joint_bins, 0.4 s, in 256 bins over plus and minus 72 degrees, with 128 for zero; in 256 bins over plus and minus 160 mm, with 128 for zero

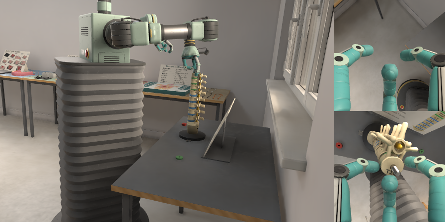R joints 96 19 -91 100 143 -133 -85, 471 -95 345, -1 -26 -97, -83 -54 15, 41, tips 0 -27 139, 32 19 147, 18 -10 95. L joints 98 60 -81 123 103 -112 -140, 532 324 435, 58 14 -80, 48 -85 20, 43, tips 0 29 138, 34 -20 147, 18 11 95. Torso joints 447. Base. Camera -354 -1344 523, 47 85 -25, 88 -47 5

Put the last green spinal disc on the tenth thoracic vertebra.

132 125 126 137 131 133 137 74 128 128 128 128 128 128 128 128 128 128 128 128 128 128 128 128 77 128 128 128 128 128 128 128 128 128 128 128 128 128
